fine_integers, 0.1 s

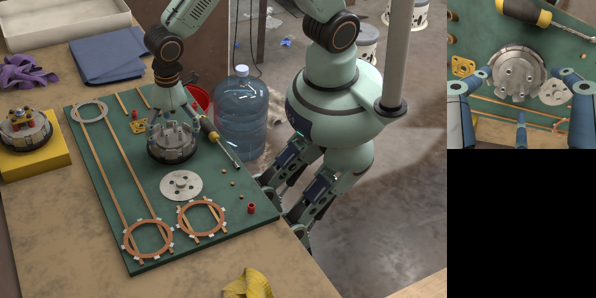R 462 27 105, 0 0 -100, 18 98 0, 112, tips 0 -63 147, 55 32 147, -58 33 146. Base. Camera 785 989 940, -33 -67 -67, -90 44 0
46237,2742,10538,-2832,-31282,-42,11247,0,-6330,14679,5452,3156,14702,-5751,3318,14601,0,0,0

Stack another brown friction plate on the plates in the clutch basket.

46816,6754,11445,-2494,-31316,-44,11214,0,-6371,14674,5521,3194,14692,-5544,3217,14695,-8,5,1
